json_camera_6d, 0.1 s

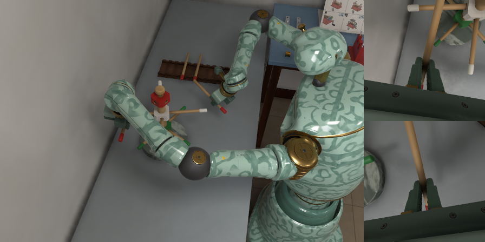R 140 -80 1498, -28 34 90, 74 -52 43, 11. L -194 13 1219, -8 41 91, 98 19 0, 10. Base. Camera 1232, -1 -63 -77
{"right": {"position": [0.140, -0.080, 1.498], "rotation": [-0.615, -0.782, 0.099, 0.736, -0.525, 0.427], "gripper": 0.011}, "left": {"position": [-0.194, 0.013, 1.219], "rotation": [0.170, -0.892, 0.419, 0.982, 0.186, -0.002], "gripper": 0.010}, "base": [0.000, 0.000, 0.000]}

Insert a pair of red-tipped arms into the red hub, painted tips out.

{"right": {"position": [0.125, -0.102, 1.484], "rotation": [-0.749, -0.638, -0.179, 0.515, -0.731, 0.448], "gripper": 0.000}, "left": {"position": [-0.209, 0.009, 1.217], "rotation": [0.333, -0.864, 0.379, 0.934, 0.356, -0.010], "gripper": 0.000}, "base": [0.000, 0.000, 0.000]}
